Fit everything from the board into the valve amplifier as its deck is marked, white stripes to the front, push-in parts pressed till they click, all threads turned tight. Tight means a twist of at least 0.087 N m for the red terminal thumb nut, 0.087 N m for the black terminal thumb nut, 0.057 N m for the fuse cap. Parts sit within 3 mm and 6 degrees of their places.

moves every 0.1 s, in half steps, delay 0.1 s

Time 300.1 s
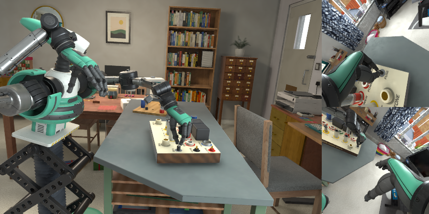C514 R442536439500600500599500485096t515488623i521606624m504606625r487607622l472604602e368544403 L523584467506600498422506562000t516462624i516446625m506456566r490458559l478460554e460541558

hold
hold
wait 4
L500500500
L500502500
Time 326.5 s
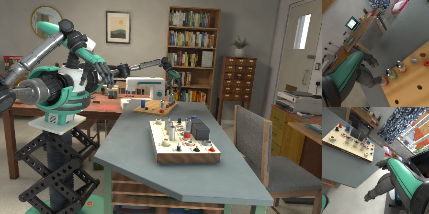C514 R440536479500600500599500485096t515488623i521606624m504606625r487607622l472604602e366544441 L529571702501600499409501540035t515479624i524428625m506428625r490459566l479461559e433542682

B496518500
hold
hold
L498494491502500500500
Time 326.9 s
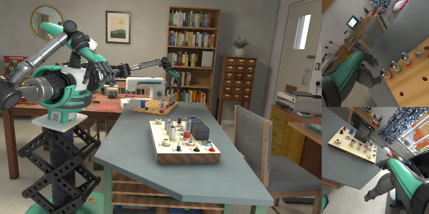C514 R439536486500600499599500485096t515488623i521606624m504606625r487607622l472604602e365544449 L528572709500600499408501540035t515479624i524428625m506428625r490459566l479461559e432542691

hold
hold
L501502506
hold
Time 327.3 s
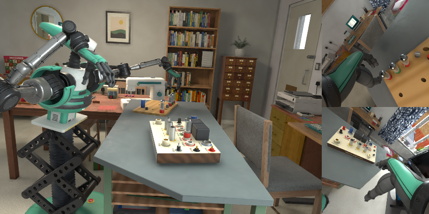C514 R439536485500600500599500485096t515488623i521606624m504606625r487607622l472604602e365544449 L528571708500600500408500540035t515479624i524428625m506428625r490459566l479461559e432542691

hold
hold
hold
E498500
